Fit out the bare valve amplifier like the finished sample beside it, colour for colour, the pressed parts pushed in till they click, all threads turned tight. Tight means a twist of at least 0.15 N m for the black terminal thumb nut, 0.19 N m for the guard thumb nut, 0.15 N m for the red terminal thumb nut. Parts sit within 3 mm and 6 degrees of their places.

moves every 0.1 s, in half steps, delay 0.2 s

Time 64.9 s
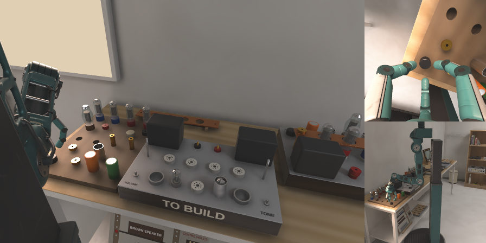C531 R400604385500600500594500466043t500470652i526515653m474515653e435558316

R500534498t500505500i495497500m505497500
R500522500t500505500
R500510500t500505500i495497500m505497500
Rt500505500i495497500m505497500
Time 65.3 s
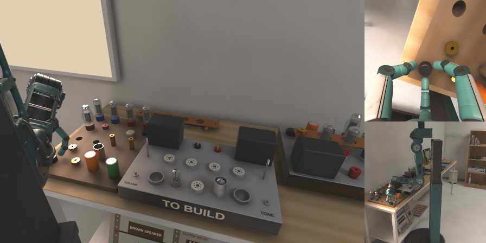C531 R400612385500600500594500466038t500472652i524514653m476514653e435558315

R500500500t500505500i495497500m505497500
Rt500501500i498499499m502499499
Rt500506497i491495495m509495495
Rt500513494i483490490m517490490
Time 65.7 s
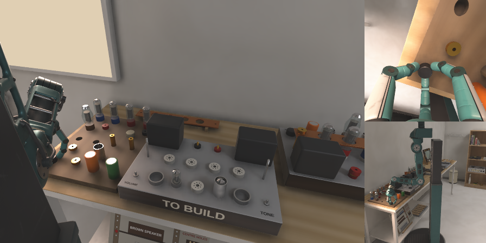C531 R400613385500600500594500466028t500478653i519511653m481511653e435558315

Rt500518491i478487487m522487487
Rm521488488
R500498500t500516492
R500488500t500515493
